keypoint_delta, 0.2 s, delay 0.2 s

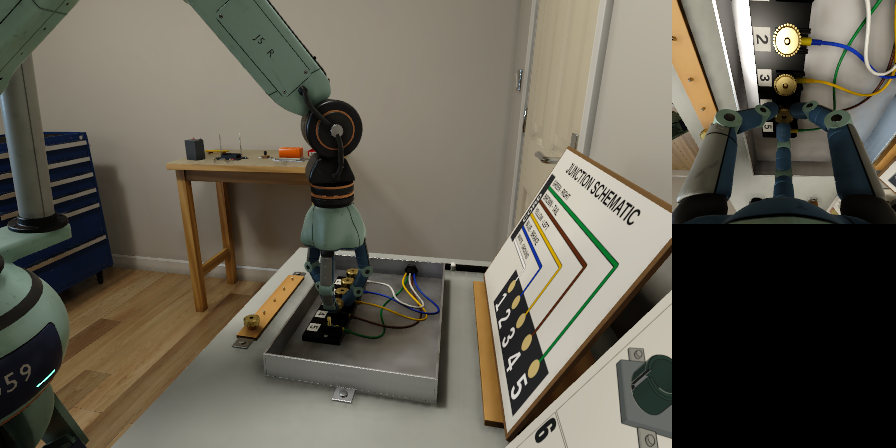R -8 305 572, 0 100 0, 73 0 -69, 17, tips 0 -16 147, 14 9 146, -15 8 146. Base. Camera 343, -1 31 95, 100 3 0

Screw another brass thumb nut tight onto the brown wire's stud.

R500499500528500496470500503t500511495i488493494m511492494
